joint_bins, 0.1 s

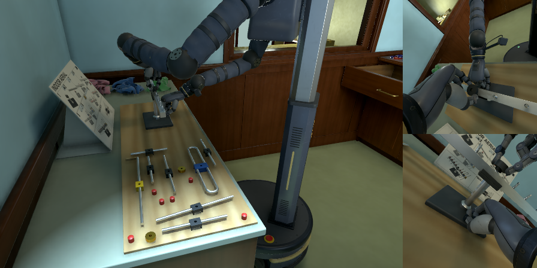R joints 16 -3 -55 67 -12 -24 28, 473 163 791, 26 24 -94, 71 60 35, 0, tips 34 67 99, 20 42 63, 5 40 64, -10 37 58, -22 37 55. L joints 33 39 -33 87 84 -88 -74, 485 212 948, 0 0 -100, 15 99 0, 16, tips 17 -26 124, 15 -67 125, 6 -45 62, -10 -42 56, -22 -41 51. Torso joints 826. Base. Camera -166 1140 1298, 37 -80 -46, -91 -42 -1

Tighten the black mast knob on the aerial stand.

128 128 128 128 128 128 128 0 128 128 128 128 128 128 128 128 128 128 128 128 128 128 128 117 132 134 142 117 146 161 50 128 129 128 128 127 128 128 128 128 128 128 128 128 128 128 128 128 128 128
